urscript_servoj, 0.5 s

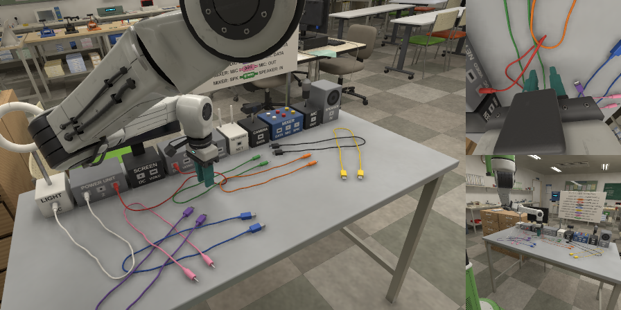R joints -50 60 107 97 -57 -79 24, 718 -62 851, 0 0 -100, -98 -20 0, 27. Torso joints 551. Base. Camera 41 173 1371, 76 -37 -53, -48 -88 -7
servoj([-0.8690, 1.0453, 1.8629, 1.6932, -1.0018, -1.3865, 0.4108])
rq_move(183)
set_torso([0.551])
set_base([0.000, 0.000, 0.0000])

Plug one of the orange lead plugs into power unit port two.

servoj([-0.8517, 0.9835, 1.8766, 1.5881, -0.9568, -1.3304, 0.4126])
rq_move(202)
set_base([0.000, 0.000, 0.0001])
